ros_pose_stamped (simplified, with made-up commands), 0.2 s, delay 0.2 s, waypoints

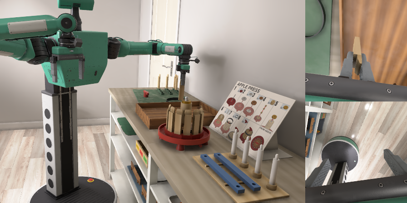R 463 -327 321, 0 0 -100, 0 -100 0, 110. L 455 508 197, -1 -1 -100, 76 -65 0, 13. Base. Camera 1413 -971 530, -61 75 -26, 77 64 5
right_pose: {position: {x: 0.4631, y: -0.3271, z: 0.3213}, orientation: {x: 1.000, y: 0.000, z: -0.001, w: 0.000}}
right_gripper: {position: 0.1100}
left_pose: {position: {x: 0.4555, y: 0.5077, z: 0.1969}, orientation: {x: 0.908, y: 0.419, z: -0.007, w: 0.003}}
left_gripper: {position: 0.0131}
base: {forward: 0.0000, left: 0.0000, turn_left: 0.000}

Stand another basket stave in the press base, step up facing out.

right_pose: {position: {x: 0.4626, y: -0.3272, z: 0.3215}, orientation: {x: 1.000, y: 0.000, z: 0.000, w: 0.000}}
left_pose: {position: {x: 0.5459, y: 0.4138, z: 0.1969}, orientation: {x: 0.967, y: 0.256, z: -0.006, w: 0.003}}
left_gripper: {position: 0.0001}
base: {forward: -0.0007, left: -0.0006, turn_left: 0.000}
